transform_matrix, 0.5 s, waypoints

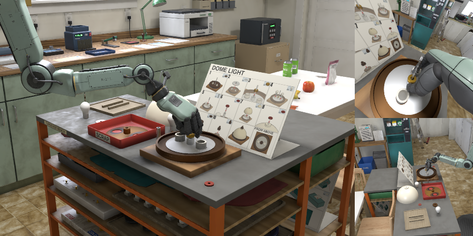R 651 -158 92, 28 18 -94, 55 -84 0, 22, tips 19 28 148, 20 85 149, 8 52 90, -13 48 79. Base. Camera 147 -1456 606, 32 90 -31, 94 -33 -1
matrix: 0.786 0.549 0.283 0.651 0.518 -0.836 0.185 -0.158 0.338 0.001 -0.941 0.092; gripper: 0.022; thumb: 0.019 0.028 0.148; index: 0.020 0.085 0.149; middle: 0.008 0.052 0.090; ring: -0.013 0.048 0.079
base: 0.000 0.000 0.000

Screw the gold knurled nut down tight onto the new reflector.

matrix: 0.375 0.917 0.136 0.653 0.862 -0.399 0.313 -0.159 0.342 -0.001 -0.940 0.092; gripper: 0.021; thumb: 0.020 0.028 0.148; middle: 0.008 0.053 0.090; ring: -0.013 0.049 0.079
